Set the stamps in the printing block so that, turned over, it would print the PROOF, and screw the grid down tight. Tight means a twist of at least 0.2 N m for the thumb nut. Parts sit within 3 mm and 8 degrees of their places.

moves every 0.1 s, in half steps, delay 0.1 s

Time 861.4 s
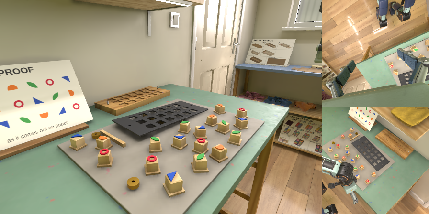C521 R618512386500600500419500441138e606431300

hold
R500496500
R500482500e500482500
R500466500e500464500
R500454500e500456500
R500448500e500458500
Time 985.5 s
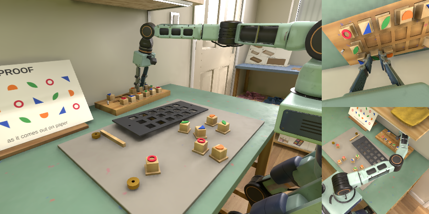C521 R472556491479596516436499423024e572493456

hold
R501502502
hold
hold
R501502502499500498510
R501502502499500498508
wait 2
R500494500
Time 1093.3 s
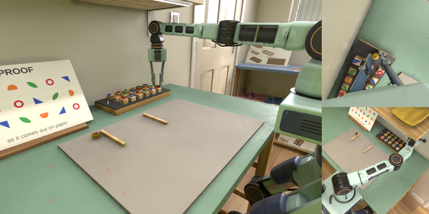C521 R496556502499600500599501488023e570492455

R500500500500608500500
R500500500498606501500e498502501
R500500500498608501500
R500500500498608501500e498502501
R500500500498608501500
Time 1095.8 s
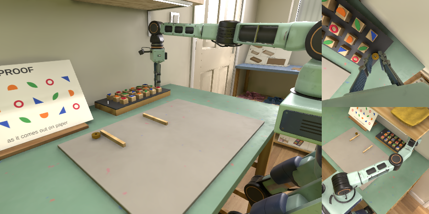C521 R495556502499600500478500598023e570493455

R501498502500500500510
R501498502500500500509
hold
hold
R499502498500494500500
R499500498500468500500
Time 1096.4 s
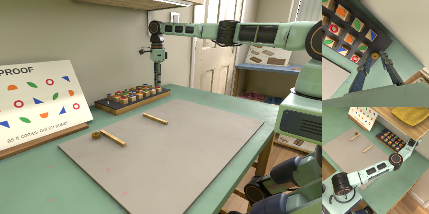C521 R496555502499600500478500598032e570493455

R502500499500440500500
R500500500500418500500e497504499
R500500500500402500500
R499500498500394500500
R500498500500392500500e499502498
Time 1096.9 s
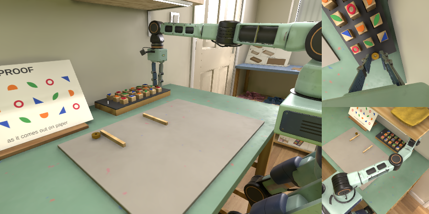C521 R495556502499600499420499561032e570492455

R500500500500392500500
R500502500500392500500
R501500502502394499500
R500500500500392500500e499504498
R499500498500392500500
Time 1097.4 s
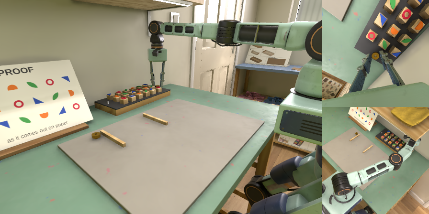C521 R496555502499600500407499464032e570493455

R500500500500394500500
R501500502501392502500e502502503
R500500500500394500500
R500500500502394499500
R499500498502392499500e502502499
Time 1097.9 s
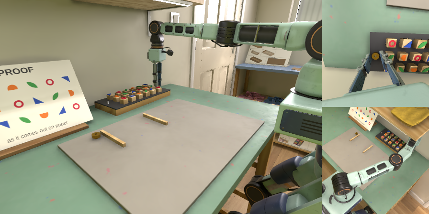C521 R496555502499600499481499402032e570492455

R500500500500394500500
R500500500500392500500
R500500500500394500500e502502499
R500500500500394500500
R500500500500392500500
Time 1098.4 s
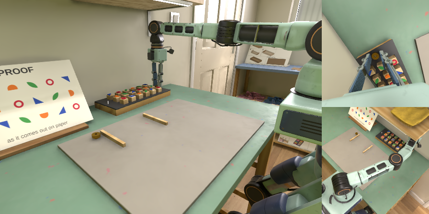C521 R496555502499600499573500432032e570493455

R500500500501392502500e502502503
R500500500501392502500
R500500500500398500500
R500498500502422499500
R498500501500454500500
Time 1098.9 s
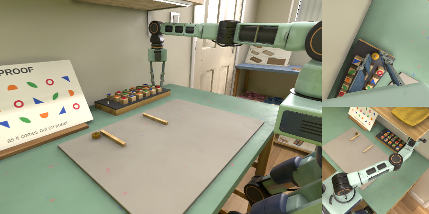C521 R496555502499600499597501522032e570492455

R501500502500476500500
hold
R500500500
R500500500500502500481
hold
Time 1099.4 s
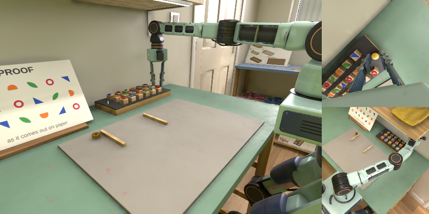C521 R496555502499600500593501537032e570492455

hold
hold
hold
hold
R500500500500504500500
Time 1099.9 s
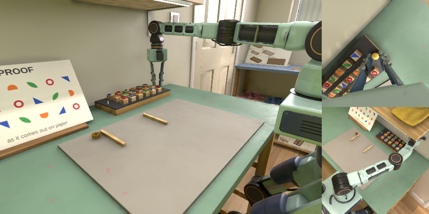C521 R495556502499600499593501537024e570492455

R500500500500530500500e500506500
R500500500500560500500
R500500500500584500500
R500500500500600500500e503504501
R500500500500604500500
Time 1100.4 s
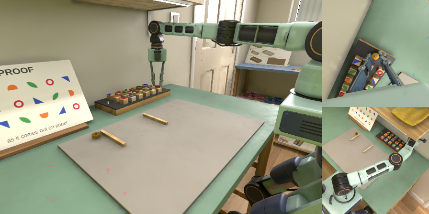C521 R496556502499600500599501488024e570493455

R500500500498606501500
R500500500498606501500e500502500
R500500500500608500500
R500500500500608500500
R500500500500606500500e500500500
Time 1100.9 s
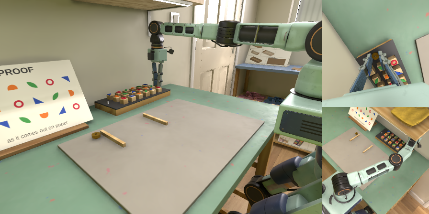C521 R496556502499600500542500409024e570492455

R500500500500608500500
R500500500498608501500e497504502
R500500500498606501500
R500500500500608500500
R500500500500606500500e500502500
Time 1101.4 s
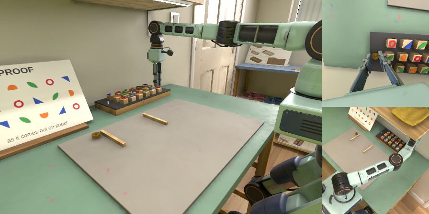C521 R495556502499600500445499417023e570492455

R500500500500606500500
R500500500500606500500
R500500500498608501500e498502501
R500500500498606501500
R500500500498608501500
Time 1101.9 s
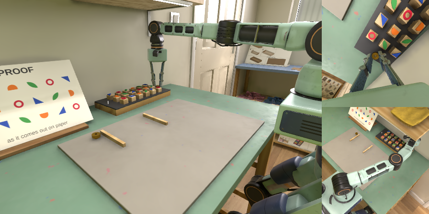C521 R496556502499600500400499502023e570493455

R500500500500608500500e500504500
R500498500500608500500
R500498500498606501500
R500498500498602501500
R500498500500578500500e500502500
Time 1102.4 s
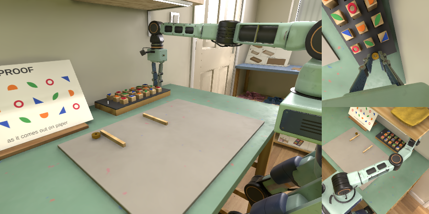C521 R496556502499600499449500586023e570492455

R500498500500546500500
R500498500500522500500
hold
hold
R500498500500500500510
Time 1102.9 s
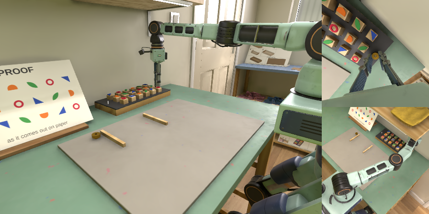C521 R496556502499600499478500598023e570493455

R500498500500500500509
hold
R500502500
R500502500500496500500
R500502500500470500500
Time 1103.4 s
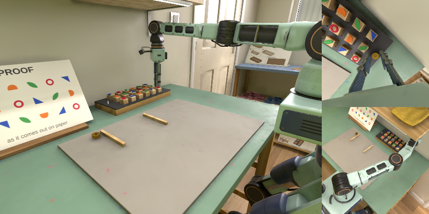C521 R496555502499600499478500597032e570493455

R500500500500440500500
R500500500500416500500e502502499
R500500500500402500500
R500500500500392500500
R500498500500394500500e499502498
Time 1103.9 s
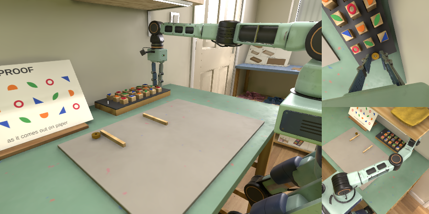C521 R496556502499600499420500561032e570492455

R500498500500392500500
R500502500500392500500
R500500500503392501500e505500504
R500500500501394502500
R500500500500392500500
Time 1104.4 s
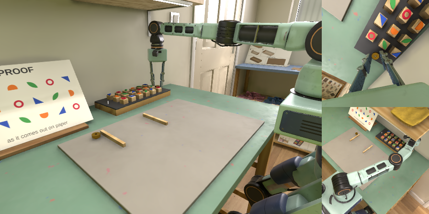C521 R496556502499600500407499464032e570493455

R500498500502392499500e496502501
R500500500502394499500
R500502500500394500500
R500500500500392500500e497502499
R500498500500392500500
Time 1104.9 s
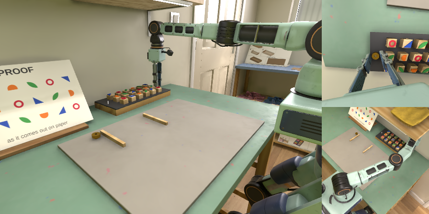C521 R496556502499600500482499402032e570493455

R500500500500394500500
R500500500500392500500e499498498
R500500500502394499500
R500500500503394501500e501504504
R500500500501394502500
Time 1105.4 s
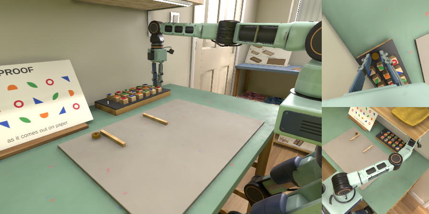C521 R496556502499600500573500432032e570493455

R500500500500392500500
R500500500500392500500
R500500500500398500500e497502499
R501500502500422500500
R500500500500452500500
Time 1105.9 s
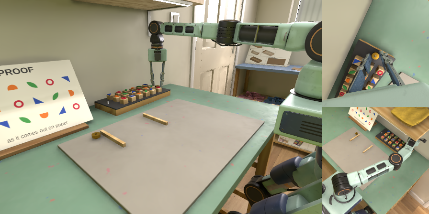C521 R496556502499600499597501523032e570493455

R500500500500478500500
hold
hold
R500500500500500500481
hold
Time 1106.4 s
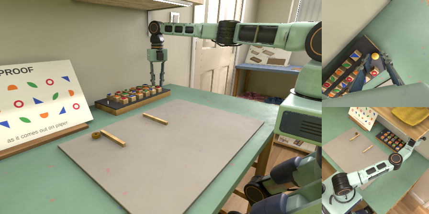C521 R496556502499600499593501537032e570492455

hold
hold
hold
hold
R500500500502506499500
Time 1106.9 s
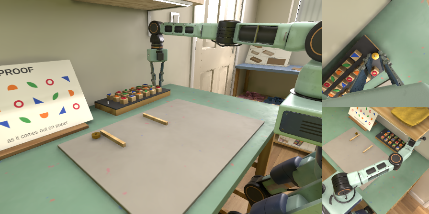C521 R496556502499600499593501537024e570492455

R500500500502530499500
R500500500500560500500e498504501
R500500500500584500500
R500500500500600500500
R500500500500606500500e503502501
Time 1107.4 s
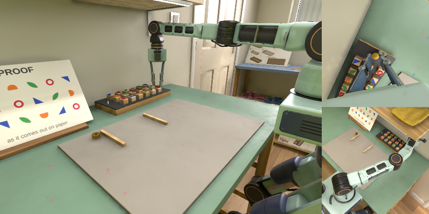C521 R496556502499600500599501488024e570492455

R500500500500606500500
R500498500498606501500
R500498500498608501500e500500500
R500498500500608500500
R500498500500608500500e500502500
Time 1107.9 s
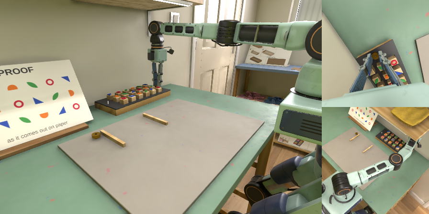C521 R496556502499600499543500410024e570493455

R500498500500608500500
R500498500500608500500
R500498500498608501500e498502501
R500498500498608501500
R500498500500608500500
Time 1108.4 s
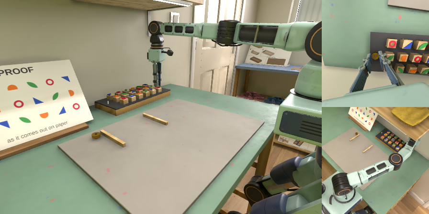C521 R495556502499600500445499416024e570493455

R500498500500608500500e497502499
R500498500500608500500
R500498500498608501500
R500498500498606501500e500504500
R500498500500606500500
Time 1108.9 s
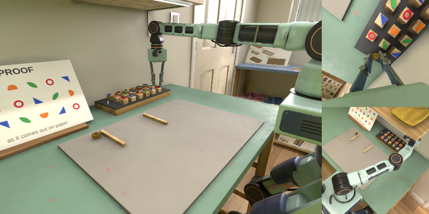C521 R496556502499600499400499502024e570493455

R500498500500608500500
R500498500500606500500
R500498500500608500500e500500500
R500498500500602500500
R500498500500578500500
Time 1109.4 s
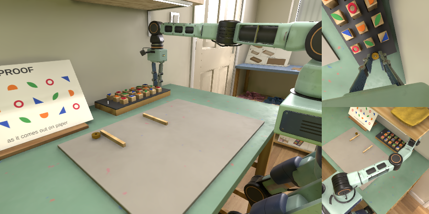C521 R496556502499600499448500585024e570493455

R500498500500550500500
R500498500500522500500
hold
hold
R500498500500500500510
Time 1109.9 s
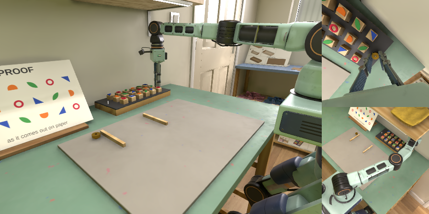C521 R496556502499600500478500597024e570492455

R500498500500500500508
hold
hold
R500502500500496500500
R500500500500470500500e503508501
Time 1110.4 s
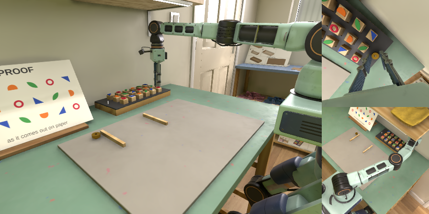C521 R495555502499600500477500597032e570492455

R500500500500440500500
R500502500500414500500
R500502500500400500500
R500500500500392500500e499500498
R500498500500390500500
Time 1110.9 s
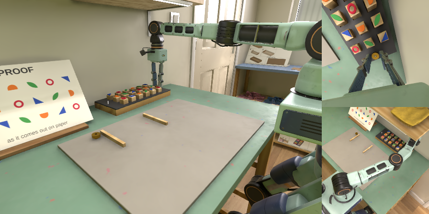C521 R496556502499600499420500559032e570492455

R500498500500392500500e502504499
R500498500501392502500
R500502500500390500500
R501502502502398499500e494500499
R500500500500424500500
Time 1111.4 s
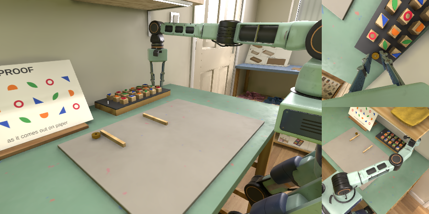C521 R496556502499600499407499462032e570493455

R500500500500450500500
R500498500500478500500
hold
R500500500500500500500
R500500500500500500481
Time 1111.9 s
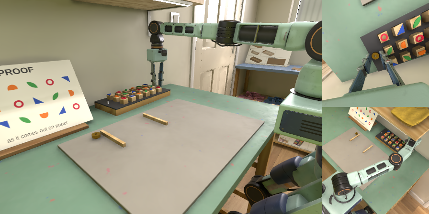C521 R496556502499600499424499435032e570492455

hold
hold
hold
hold
hold
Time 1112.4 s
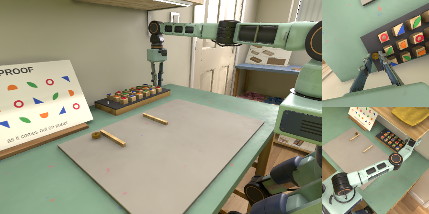C521 R496556502499600499424499435024e570492455

R500500500500504500500
R500500500500524500500
R500500500500546500500e503502501
R500500500500564500500
R500500500500576500500
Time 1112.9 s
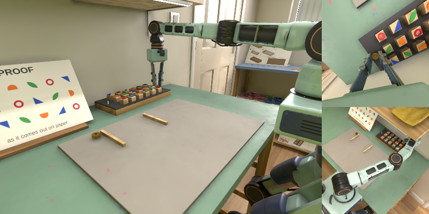C521 R496556502499600499411499455024e570492455

R500500500500582500500e498502501
R500500500500580500500
R500500500500572500500
R500500500500560500500e496502501
R500500500500554500500
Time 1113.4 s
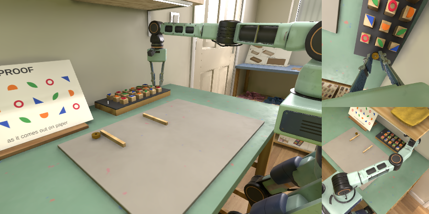C521 R496556502499600500403499524024e570493455

R500500500500552500500
R501500502500554500500
R501500502500552500500
R500500500500540500500e496504501
R500500500500484500500
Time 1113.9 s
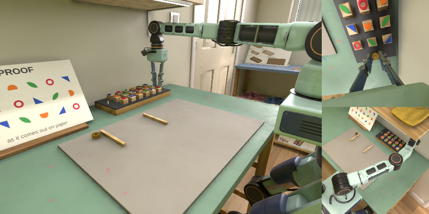C521 R495556502499600500425499566024e570493455

hold
hold
hold
hold
R500500500500500500511
hold
